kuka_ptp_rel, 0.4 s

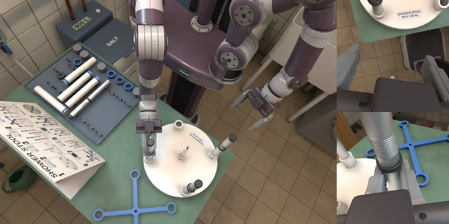R joints -41 53 35 99 1 -76 0, 437 141 135, 71 61 -34, 65 -76 1, 24. L joints 92 -9 37 137 44 32 -154, 136 341 240, 37 -15 -92, -37 -93 0, 94. Torso joints 823. Base. Camera 618 258 968, -39 -18 -90, -60 79 10

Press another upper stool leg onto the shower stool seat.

R: PTP_REL {A1 -0.12, A2 0.12, A3 0.02, A4 -0.10, A5 0.19, A6 0.17, A7 0.24}
R: GRIP(0.0)
L: PTP_REL {A1 0.05, A2 -0.07, A3 -0.16, A4 0.10, A5 -0.15, A6 0.10, A7 0.12}
